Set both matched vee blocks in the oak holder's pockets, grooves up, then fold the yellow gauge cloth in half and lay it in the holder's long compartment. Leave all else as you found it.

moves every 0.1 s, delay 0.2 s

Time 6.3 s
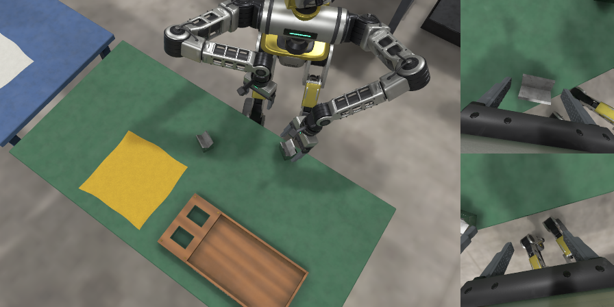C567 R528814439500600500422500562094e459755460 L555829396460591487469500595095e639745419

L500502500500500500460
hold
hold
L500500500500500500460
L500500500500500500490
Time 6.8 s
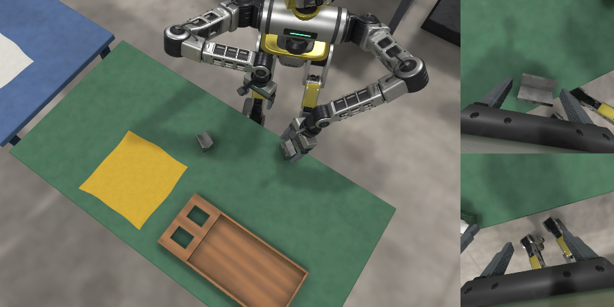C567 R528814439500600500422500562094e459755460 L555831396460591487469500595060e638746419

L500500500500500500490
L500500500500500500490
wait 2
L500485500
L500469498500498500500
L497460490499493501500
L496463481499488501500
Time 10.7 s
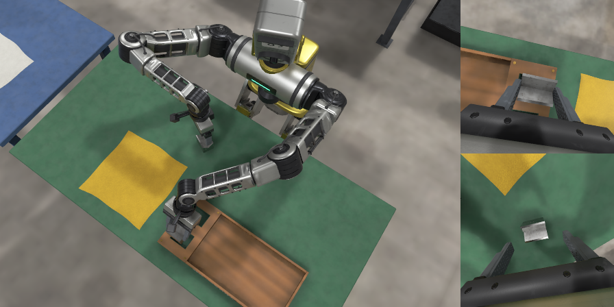C567 R478814407500600500455500589094e424755454 L459817317475591466420500560060e541751352

L500497501
R501500500
hold
hold
hold
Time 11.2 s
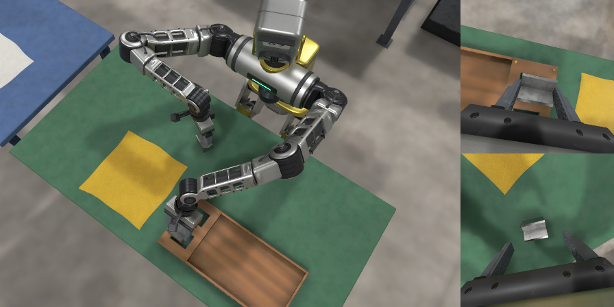C567 R478814407500600500455500589094e424755454 L459817317475591466420500560060e541751352

R501512498496500507500 L503505498
R501524496493499513500 L505513496499499501500
R501528497495499511500 L505515496
R501527499497500506500 L503511497500499500500
R500524500498500503500 L501510500
R500520500499500501460 L500510500
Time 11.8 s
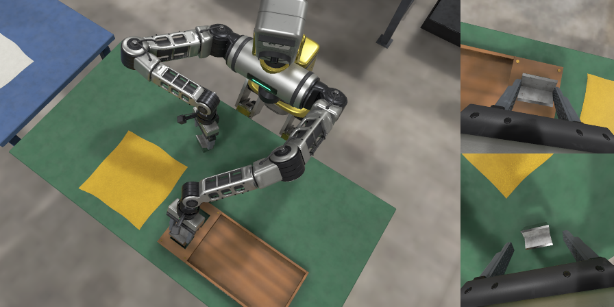C567 R478824405486599493455500589094e426758446 L461823315475590466419500559060e542753351

R500512500500500500460 L500509500
R500505500500500500460 L501508500
R500502501500500500490 L500504501
R500502501500500500490 L500499501
R500502501500500500490 L500499501500500501500
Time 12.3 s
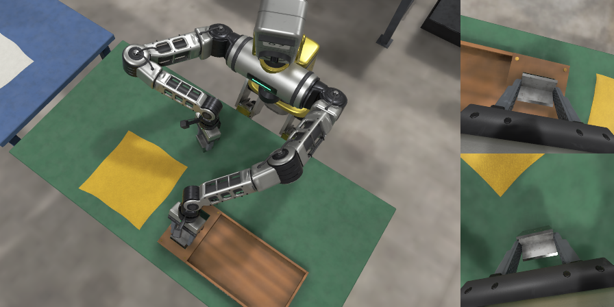C567 R478831405485598492455500589060e426761445 L461829315475591465419500558060e541756351

hold
hold
hold
L500501500500500500525
hold
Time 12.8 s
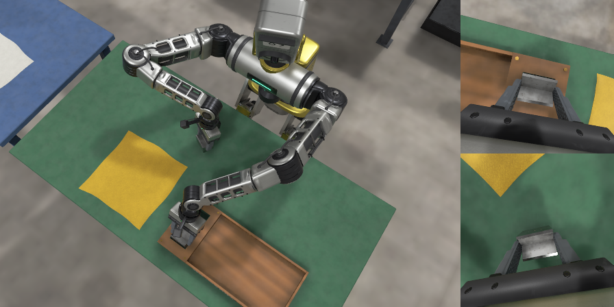C567 R478831405485598492455500589060e426761445 L461829315475590465419500558060e541756351

hold
L500501500
R500494501 L500493500
R500480501500499500500 L500478500500502500500
R500466494500498500500e502480505 L504469501500507500497
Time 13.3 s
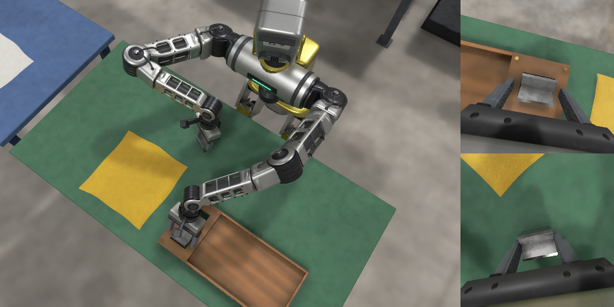C567 R478831405485599492455500589060e426761445 L461828315475590465419500558085e541756351

R500460485500497500500e506476501 L510470500500513500500
R499468471499494500500 L517479498500520500495
R498484457499491500500 L524489499500527500500
R497496449500490501500 L528496499500531500495
R497499447500490501500 L528499498501531501500
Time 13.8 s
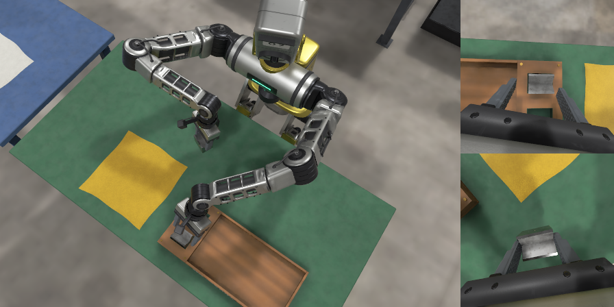C567 R477816393486599491446500584060e429753442 L468815315466590474440501580077e555749345

R497499448499490500500 L529499499501531500495
R497499448499490500500 L530499500500531500500
R497498447499490500500 L530499500500532500495
R497498447499490500500 L530499499500532500500
R497499447499490500500 L530499499500531500495
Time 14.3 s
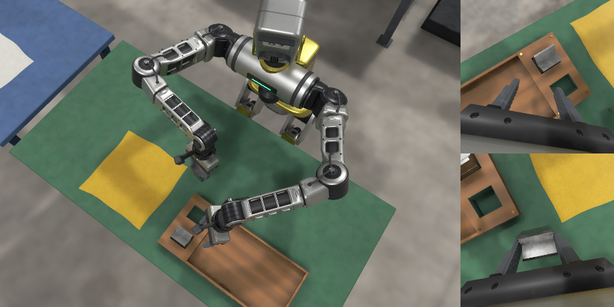C567 R476817364488599489431500573060e438757427 L484814315457590498496500600062e576756338

R497499448499490500500 L531498500500531500500
R497498451499491501500 L530498500500530500496
R497498457499492501500 L527499500500527501500
R499497470499494500500 L519499500500519500500
R500497487 L508499500500508500500
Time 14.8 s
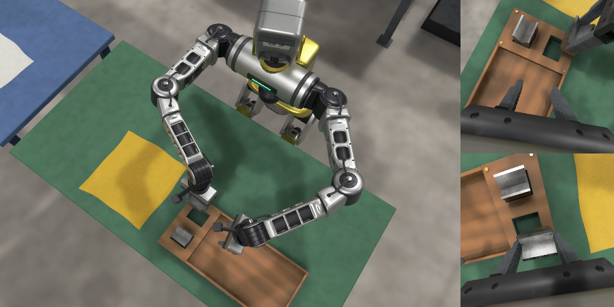C567 R474818337490599487420500560060e455763412 L500814314462590522550500587053e585763336

L501499501500502500500
R499497500 L500500501
hold
hold
R501506499500501501500
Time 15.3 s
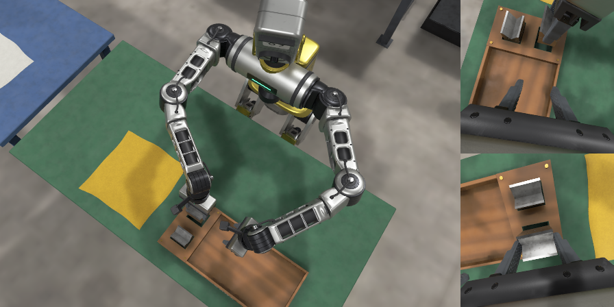C567 R474818334490599486418500558060e458764410 L502814314463590525556500583053e585763336

R501515498
R500517499
R499513500
R500511500
R501511500
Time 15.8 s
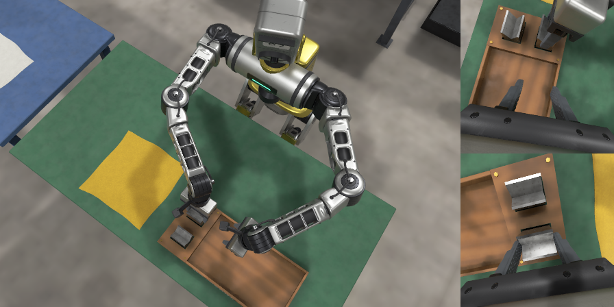C567 R474826333489598486419499558060e458767410 L502814314463590525556500583053e585763336

R500506501
hold
hold
hold
R500501500500500500525
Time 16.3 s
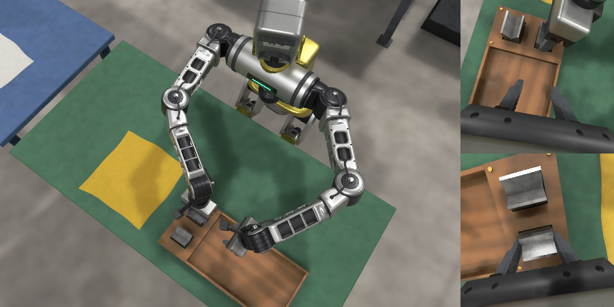C567 R474829333490598486419500559060e458769410 L502814314463590525556500583053e585763336

hold
hold
hold
R500492501501501500500
R500478501501502500500
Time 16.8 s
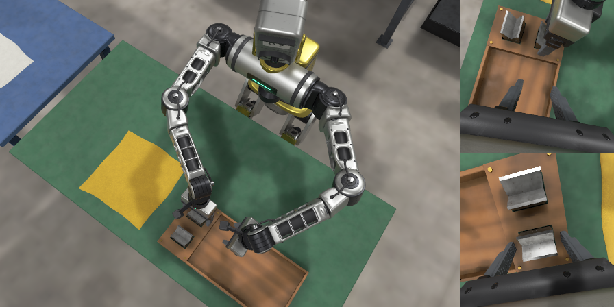C567 R474829333490598486419500559085e458769409 L502814314463590525556500583053e585763336

R495470505501506498497 L493501505499500500500
R484472513502512496500 L481502514498500501500
R472482522503517494496 L469503522498500502503
R465494527503520493500 L463504526497500502500e478495501
R461501530502522493496 L460505529497500502500
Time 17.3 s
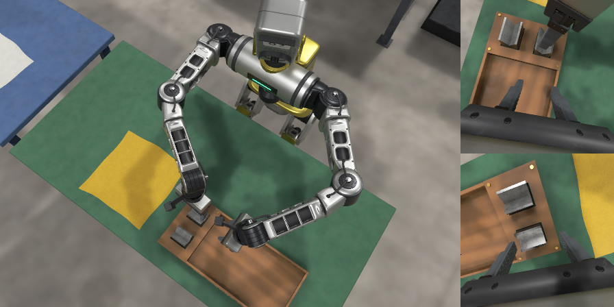C567 R467817339493599490430502572078e453763414 L495814320462590523556503583056e581763336

R460503531501522492500 L460504529497500502500
R461503530501522491496e468501533 L460504529496500503500
R461503529500522491500 L460504529496500503500
R461503529500522492495 L460504529497500502503
R461503529499522492500 L460505528497500502500
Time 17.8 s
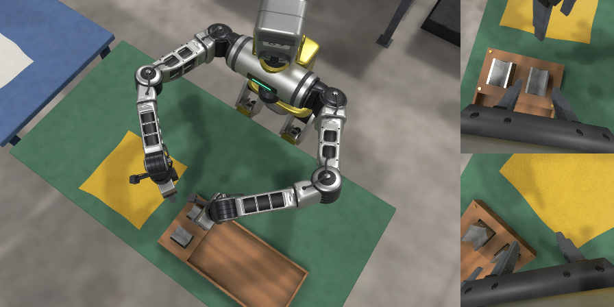C567 R445818355505600493467509594070e434764431 L472817336459589517556510582056e566761338

R460504528498522492496 L460507528497500502500
R459505528497522493500 L460509527498500502500e464500516
R460506527498521492500 L461515524501500500497
R460508526500520491500 L463521520505500496500
R460512525502519490496 L468525517508500494497
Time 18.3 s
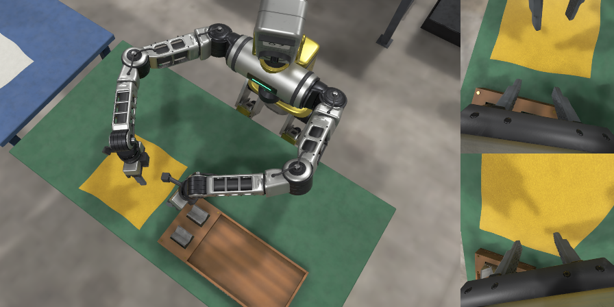C567 R423820371516597484510514598061e423768451 L450822350457589515556514582056e545763346

R460514524503517489500 L475522513508500495500
R460514523502517488500 L485515508506500497500
R460514522501517488500 L493506503
R463514520501515490496
R470512516500513492500 L500500499
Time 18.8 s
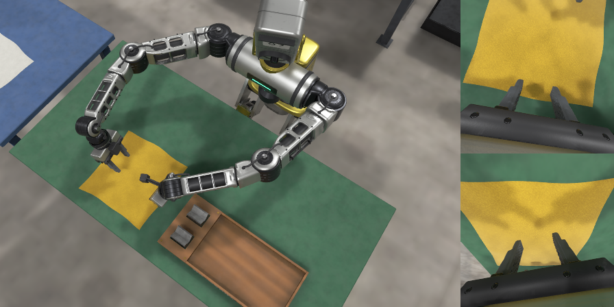C567 R401828384531593480545505589057e421774457 L439831357464590525557500582053e528774358

R480508510500509494500
R491503505
R499500500500501500500
R500500500
hold
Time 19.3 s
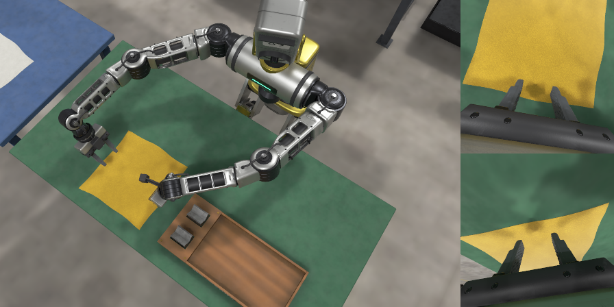C567 R392831389536590475557500582053e421777454 L439831356464590525557500582053e529774358

R499504498500499500500 L500504499500499500500
R497511495500498500500 L500510497500498500500
R497514495500498500500 L500513497
R498512498 L500512499
R499507500500500500497 L500507501500500500497
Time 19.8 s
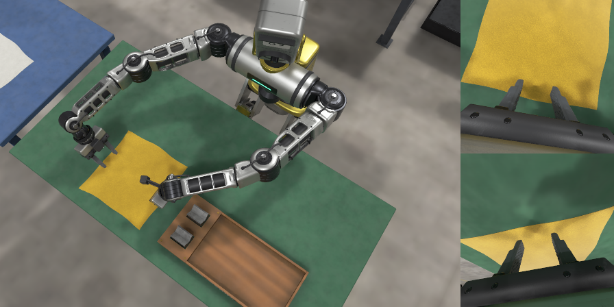C567 R391835387537590476555500583053e423779449 L439835355463590524555500583053e528776359

R500503500500500500497 L500504501
R500503500500500501490 L500504500500500499490
R500504500500500501490 L500504500500500499490
R499505500500500500490 L500505500499500500490
R499505499500500500490 L500505500500500500490
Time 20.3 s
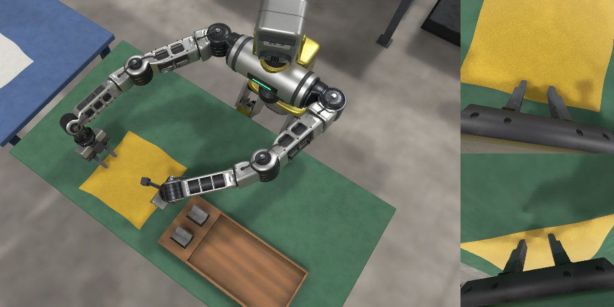C567 R391837387536590476555501583041e423780449 L439836356464590524555500583040e528777359

R499505499501500500490 L499505500500500499490
R499505500501500500490
R499504500500500500490 L500504500
R499503500500500500490 L500503499500500500490
R500503500501500500494 L500503499500500500490
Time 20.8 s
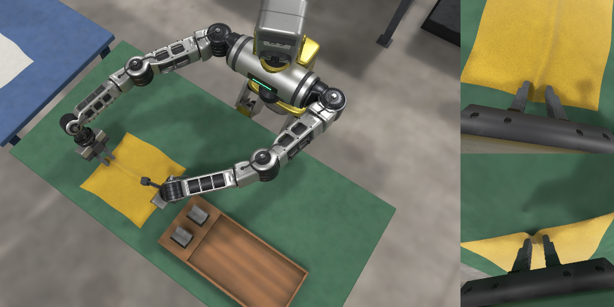C567 R390837387537590475555500583013e424780448 L439836356464590524555500583030e528777359

R500503500501500500494 L500503499500500500490
L500503499500500500490
R500503500500500501495 L500503500500500499494
L500503500500500499494
hold
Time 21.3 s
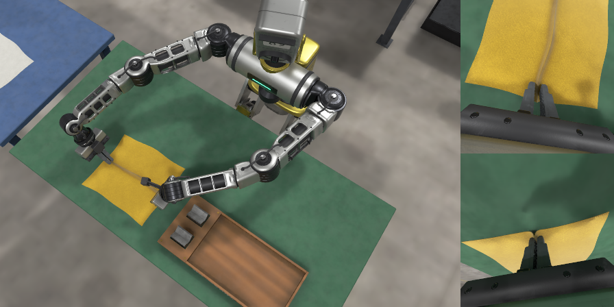C567 R390837387536590476555501583002e423780449 L439836356463590524555500583002e528777359

hold
R499493500 L500493500
R499482500 L500482500499500500500
R500473500498500501500 L500473500498500502500
R500469500496500502500 L500469500496500503500
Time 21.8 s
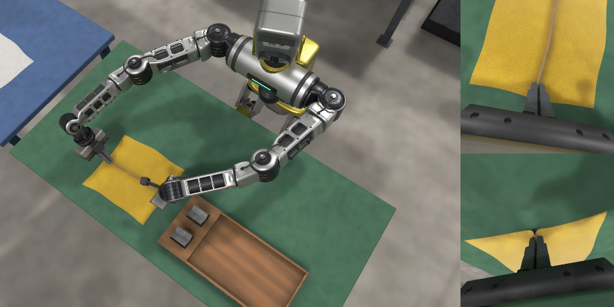C567 R390833387536590476555500584002e423778450 L439833356464590524555500583002e529774358

R500465500493500504500 L500464500493500504500
R500461500490500506500e492483533 L500460500490500506500
R500458501489500507500e495482535 L500458500489500507500
R500458501489500507500 L500458500490500507500
R500459500489500507500 L500459499490500507500
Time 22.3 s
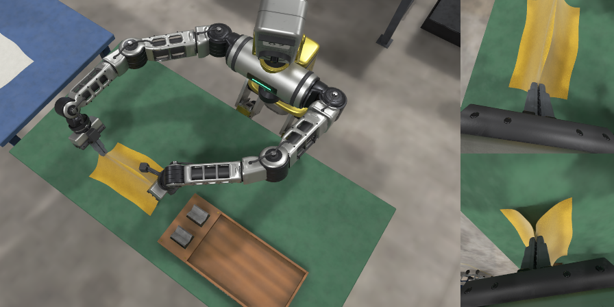C567 R390813387528589463554518582002e419770464 L439813356455589510554518582002e535759354

R500459500489500507500 L500459500489500507500
R500462500490500506500 L500462500490500507500
R500468500492500505500 L500468500492500506500
R500482499495500503500 L500482499
L500495500
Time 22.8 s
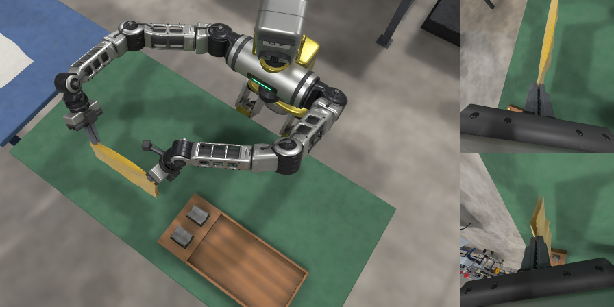C567 R390792387517583447551539577002e419765475 L439792356444583494550539577002e542745354

R499501500500500500500 L499500500500500500500
hold
hold
hold
hold
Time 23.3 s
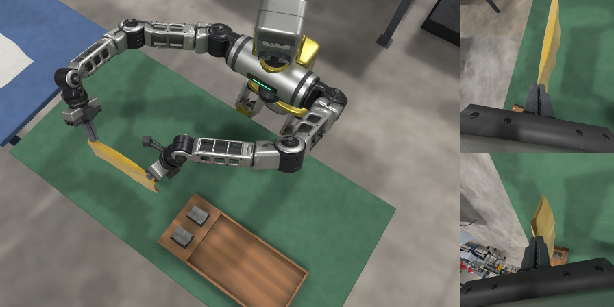C567 R390790387516582445550541576002e419765476 L439790356443582494550540577002e542745354

hold
hold
R513499487499500501500 L513499487498500501500
R526497473498500502500 L526498473497500501500e529494485
R535496464497501503500 L535496463497500502500e537495481
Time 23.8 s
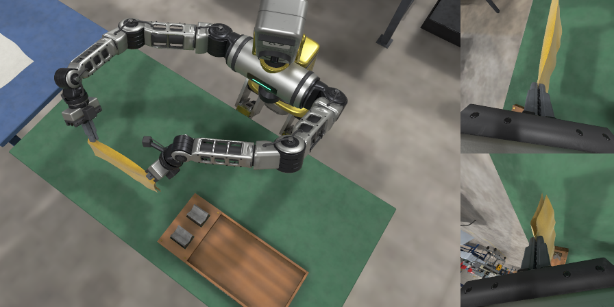C567 R392790385516582445550541576002e419765475 L440790354443582493550542576002e544744353

R537496462496501502500 L536496461497501502500e540500481
R538496462496501502500 L537497460497501502500e541503482
R538496461497500502500 L538497460497501502500
R538496461497500503500 L538496460497501502500
R538497461496501503500e506492474 L538498460497500502500
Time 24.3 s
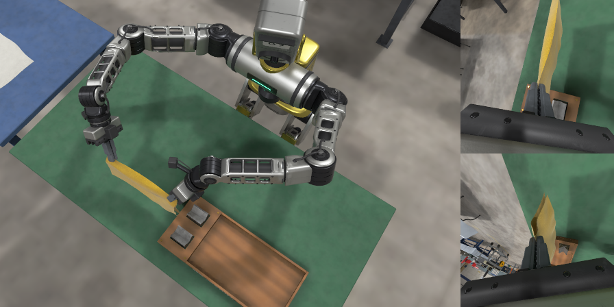C567 R413788365512579440549548573002e420763466 L461788333439579488549548573002e566744343

R538498461496501502500e508491473 L538499460496500502500
R538499461496500502500 L538500460496500502500
R538501461496500503500 L537501460497500502500
R538502461496501503500 L537502460497501502500e531511498
R538503462497501502500 L537503460497501502500
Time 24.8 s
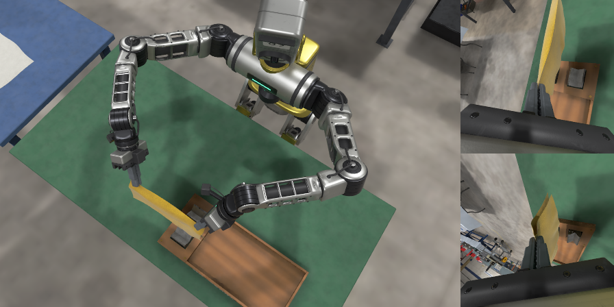C567 R434788343508576435547555569002e425759449 L482788311436575484547555569002e586751339

R538504462497501502500 L537504461496500502500
R538506461496500503500 L537506461496500502500
R538506461496500503500 L538507460497500502500
R537507462496501502500 L538508460497500502500
R537508462496501502500 L537509461497501502500
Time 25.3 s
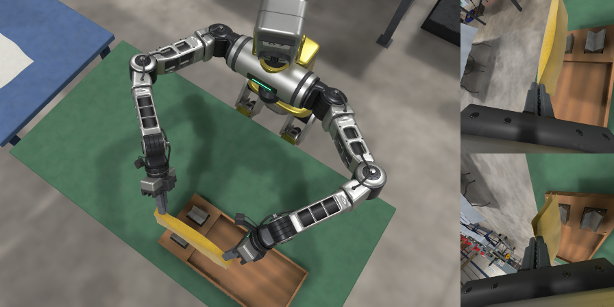C567 R455790321504572431545561565002e436758429 L502790289433571480545561565002e600759339

R537508462496501503500 L537508461496501502500
R537509462496501503500 L536509461496500502500
R535511466496500503500 L534511465497500502500e502509500
R530514471497500502500 L530515471497500502500e500508498
R520519483 L521520483
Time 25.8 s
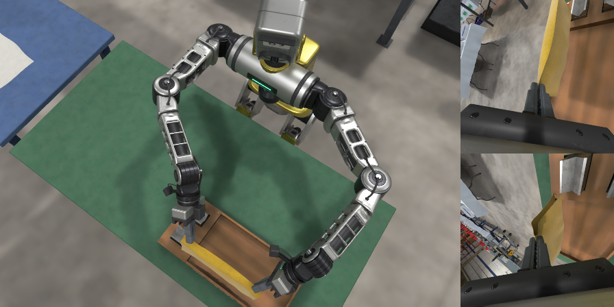C567 R476795301500567426543567561002e457761411 L523795268430567476543567561002e604766339

R511525496 L512524495
R506527505 L507526505
R507526510 L507525510
R509523513501500499500 L510523514501500499500
R511521516 L512521516
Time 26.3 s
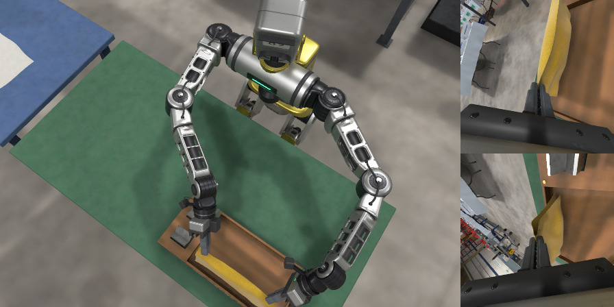C567 R484808299500566425543568560002e461767408 L530808266429566475543568559002e608771340

R512520518502500499500 L513520517502500499500
R513520518502500499500e493499504 L513520518
R513520518502500499500 L513519518502500499500
R513519518502500499500 L513519518502501499500
R512520518502500499500 L513520518502501499500
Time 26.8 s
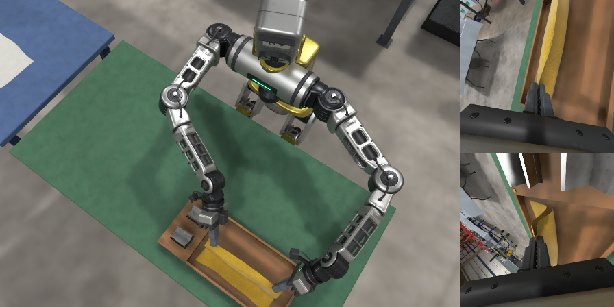C567 R491819308501568427544565562002e456768411 L537819275430568477544566562002e619774345

R512520517502500499500 L512520518502500498500
R511517515 L511517515
R509515513501500499500 L509514512501500499500
R508514511501500499500 L508513511
R507512509501500499500 L507512510501500499500
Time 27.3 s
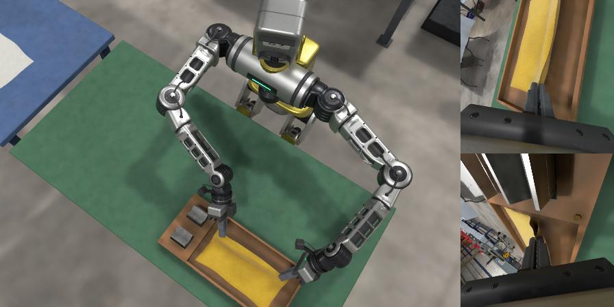C567 R497829317503570429545563564002e454771412 L543829284432570479545563563002e626776349

R504506505 L505507506501500500500
R501502502
hold
hold
R500500500500500500516 L499500500500500500516
hold
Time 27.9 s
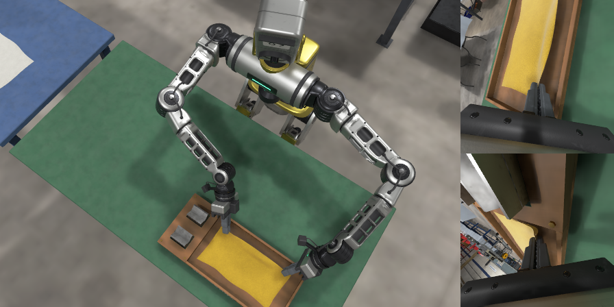C567 R499832320503571430546562564002e453773412 L545832287432571480546562564002e628776351

L500500500
hold
R500500501 L501500501
R500495506 L506495502
R500488511 L511488503
R499483512 L512483503
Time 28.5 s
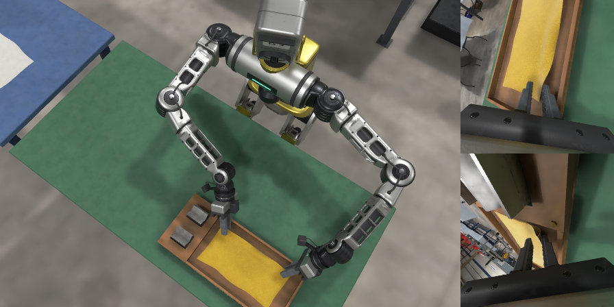C567 R499832320503571430546562564018e453772413 L545832287432571480546562564018e629776352

R499482512500500500530 L511482503500500500529
R500478512 L511477502
R500472511500500500540 L510472503500500500540
R500466510500500500540e495476508 L510466503500500500540
R499464509501500500534 L510463503500500500540
